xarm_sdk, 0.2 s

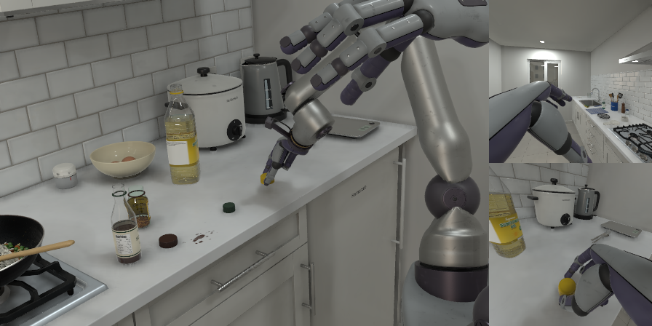R 434 -415 953, 50 0 -87, 1 -100 0, 10, tips 16 25 137, 24 72 138, 6 31 79, -11 27 71. L 281 415 1393, 79 3 -62, -36 -79 -50, 106, tips 17 12 136, 28 -115 137, 6 -116 138, -18 -116 134. Camera 286 935 1505, 14 -92 -35, -99 -13 -7
right.set_servo_cartesian([434.2, -415.0, 952.9, 179.9, -30.0, 0.4])
right.set_gripper_position(79)
right.move_thumb(15.8, 25.3, 136.9)
right.move_index(24.3, 71.9, 138.3)
right.move_middle(5.5, 31.4, 79.2)
right.move_ring(-11.0, 27.4, 70.8)
left.set_servo_cartesian([280.6, 414.9, 1392.8, -141.0, -37.3, -50.7])
left.set_gripper_position(850)
left.move_thumb(16.6, 12.1, 135.8)
left.move_index(28.4, -114.9, 137.3)
left.move_middle(5.5, -115.6, 137.8)
left.move_ring(-17.6, -116.1, 133.8)

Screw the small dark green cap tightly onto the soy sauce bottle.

right.set_servo_cartesian([443.1, -378.9, 952.8, 179.9, -30.0, 0.4])
right.set_gripper_position(4)
right.move_thumb(18.8, 35.3, 134.9)
right.move_index(23.3, 62.9, 135.3)
right.move_middle(5.5, 32.2, 78.5)
right.move_ring(-11.0, 28.4, 70.8)
left.set_servo_cartesian([280.9, 414.8, 1392.8, -141.0, -37.3, -50.7])
